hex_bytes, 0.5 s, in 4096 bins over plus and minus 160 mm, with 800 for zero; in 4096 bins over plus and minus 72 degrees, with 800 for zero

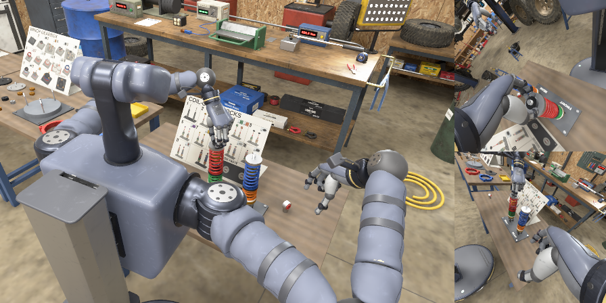R 251 565 581, -32 94 -4, -12 0 99, 48, tips 15 4 124, 15 90 125, 6 44 74, -10 40 66, -22 39 60. L -4 650 934, -1 100 1, -57 -1 82, 25, tips 15 -28 124, 24 -67 125, 6 -68 125, -10 -41 57, -22 -41 52. Base. Camera 1687, 3 60 80, 100 -5 0

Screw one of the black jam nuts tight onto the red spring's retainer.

8008008008008008008068008008008008008008008008008008008008008008007FF7FA7F88087FFC1AAB281C8DE83381576081980677A819817809807800800800800800800
